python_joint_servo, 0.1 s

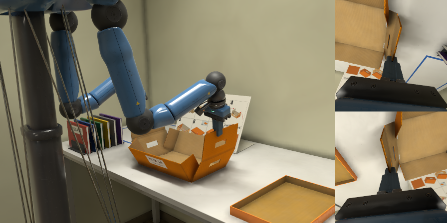R joints 12 6 110 14 -106 -15, 496 -250 208, 21 19 -96, -17 97 16, 2. L joints 0 -7 127 3 -105 11, 420 206 216, 25 -5 -97, -16 98 -9, 2. Torso joints 787. Base. Camera -442 -1287 617, 55 81 -22, 82 -57 -5
right.servo_j([0.208, 0.111, 1.917, 0.244, -1.849, -0.268])
right.gripper.move(0.002)
left.servo_j([0.000, -0.130, 2.220, 0.049, -1.833, 0.193])
left.gripper.move(0.002)
torso.move(0.787)
base.move(0.000, 0.000, 0.000)

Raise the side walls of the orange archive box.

right.servo_j([0.313, 0.142, 1.822, 0.332, -1.833, -0.335])
right.gripper.move(0.000)
left.servo_j([0.164, -0.162, 2.208, 0.162, -1.792, 0.075])
left.gripper.move(0.000)
